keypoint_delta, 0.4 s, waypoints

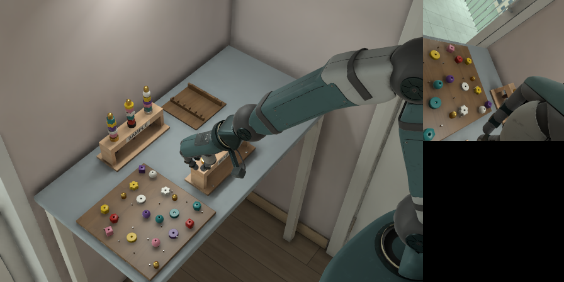R -16 948 778, 3 98 21, -98 -2 22, 0, tips 16 35 124, 16 53 126, 6 43 74. Base. Camera 1090, 1 74 67, 100 -2 0

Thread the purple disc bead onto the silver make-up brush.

R494510489517501495480500502t500489500i498519500m500500500 B500500500
